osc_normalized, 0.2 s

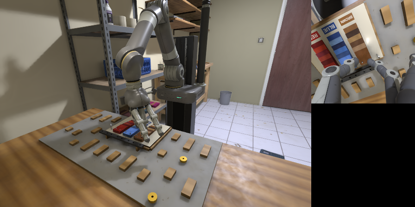R 567 83 90, -6 5 -100, 45 89 2, 23, tips 0 -24 176, 30 125 157, 0 22 178, -30 125 157. Base. Camera 1014 457 408, -79 -51 -35, -53 85 -3

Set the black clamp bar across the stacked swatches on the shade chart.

[0.031, -0.038, 0.009, 0.000, -0.017, -0.587, 0.70, 0.000, 0.000, 0.000, 0.000, 0.000, 0.000, 0.000, 0.000, 0.000, 0.000, 0.000, 0.000, 0.000, 0.000, 0.000]
